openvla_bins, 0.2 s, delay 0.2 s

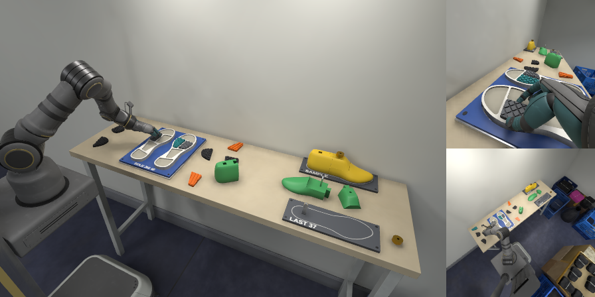R -303 -62 1183, 28 37 89, 88 26 -39, 21, tips 13 14 104, 13 59 105, 6 38 52. Base. Camera 662, 1 -82 -57

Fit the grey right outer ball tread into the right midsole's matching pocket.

128 128 128 129 129 127 62 127 121 129 128 135 129 128 128 128 128 128 128
